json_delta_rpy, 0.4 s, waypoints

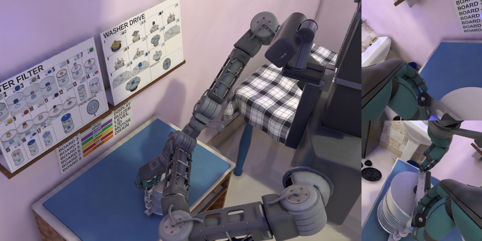R 462 -93 196, 0 0 -100, 55 83 0, 30, tips 15 24 124, 24 70 125, 7 69 125, -10 40 66. L 528 84 197, 0 0 -100, -75 -66 0, 30, tips 14 -25 124, 24 -69 125, 6 -69 125, -10 -41 66. Base. Camera 156 933 1390, 23 -69 -68, -93 -37 7

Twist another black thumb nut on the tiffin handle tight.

{"right": {"position": {"x": 0.4, "y": 0.1, "z": 0.2}, "rotation": {"roll": 0.0, "pitch": 0.4, "yaw": -4.7}, "grip": 0.19, "thumb": {"thumb_x": 0.1, "thumb_y": 5.7, "thumb_z": 0.0}, "index": {"index_x": -0.1, "index_y": -6.9, "index_z": 0.0}, "middle": {"middle_x": 0.0, "middle_y": -8.5, "middle_z": 0.1}, "ring": {"ring_x": 0.0, "ring_y": 0.0, "ring_z": 0.1}}, "left": {"position": {"x": 1.2, "y": 0.1, "z": 0.1}, "rotation": {"roll": -0.1, "pitch": -0.1, "yaw": -4.7}, "grip": 0.19, "thumb": {"thumb_x": 1.0, "thumb_y": -5.0, "thumb_z": 0.0}, "index": {"index_x": -0.7, "index_y": 7.0, "index_z": 0.1}, "middle": {"middle_x": 0.0, "middle_y": 7.0, "middle_z": 0.0}, "ring": {"ring_x": 0.0, "ring_y": 0.0, "ring_z": 0.1}}, "base": {"forward": 0.4, "left": 0.4, "turn_left": 0.1}}
